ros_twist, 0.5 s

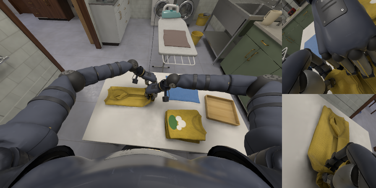R 448 -68 69, -1 -4 -100, 29 95 -4, 2, tips 16 40 123, 21 58 126, 4 57 125, -13 52 122, -28 54 109. L 545 -75 71, -1 -12 -99, 3 99 -12, 1, tips 16 -42 123, 20 -58 126, 4 -57 125, -13 -52 122, -28 -53 109. Base. Head 0 57. Camera 120 0 631, 54 0 -84, 0 -100 0

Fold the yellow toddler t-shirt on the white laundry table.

right_twist: {linear: {x: 0.001, y: 0.046, z: 0.055}, angular: {x: -0.08, y: 0.00, z: 0.00}}
right_gripper: {position: 0.000}
right_thumb: {thumb_x: -0.001, thumb_y: 0.002, thumb_z: -0.002}
right_index: {index_x: 0.000, index_y: 0.000, index_z: 0.000}
right_middle: {middle_x: 0.001, middle_y: -0.003, middle_z: -0.001}
right_ring: {ring_x: 0.002, ring_y: -0.002, ring_z: 0.000}
right_little: {little_x: -0.001, little_y: -0.002, little_z: 0.000}
left_twist: {linear: {x: 0.002, y: 0.047, z: 0.055}, angular: {x: -0.10, y: 0.01, z: -0.02}}
left_gripper: {position: 0.000}
left_thumb: {thumb_x: 0.000, thumb_y: 0.000, thumb_z: 0.000}
left_index: {index_x: 0.000, index_y: 0.000, index_z: 0.000}
left_middle: {middle_x: 0.000, middle_y: 0.000, middle_z: 0.000}
left_ring: {ring_x: 0.000, ring_y: 0.000, ring_z: 0.000}
left_little: {little_x: 0.000, little_y: 0.000, little_z: 0.000}
cmd_vel: {linear: {x: 0.000, y: 0.000}, angular: {z: 0.000}}
head: {pan: 0.00, tilt: 0.00}
